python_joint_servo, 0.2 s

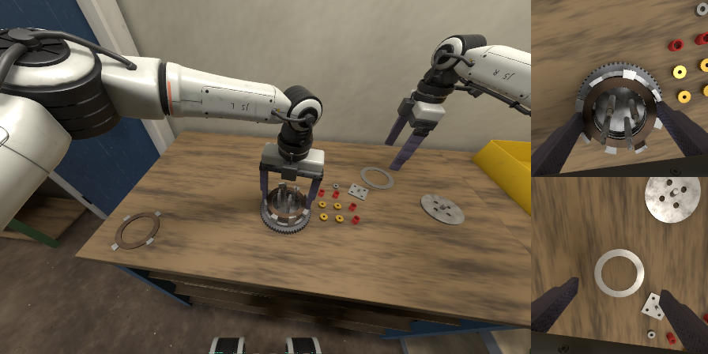R joints 100 42 -97 53 -84 94 -59, 590 -397 113, 0 0 -100, -94 34 0, 121. L joints 105 -1 -108 78 -70 76 -120, 449 -58 60, 0 0 -100, -24 -97 0, 109. Torso joints 305. Base. Head 0 46. Camera 151 0 456, 70 0 -72, 0 -100 0
right.servo_j([1.740, 0.727, -1.691, 0.917, -1.466, 1.639, -1.035])
right.gripper.move(0.121)
left.servo_j([1.841, -0.017, -1.893, 1.360, -1.229, 1.324, -2.094])
left.gripper.move(0.109)
torso.move(0.305)
base.move(0.000, 0.000, 0.000)
head.move(-0.001, 0.799)

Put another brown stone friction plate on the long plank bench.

left.gripper.move(0.097)
head.move(-0.001, 0.796)
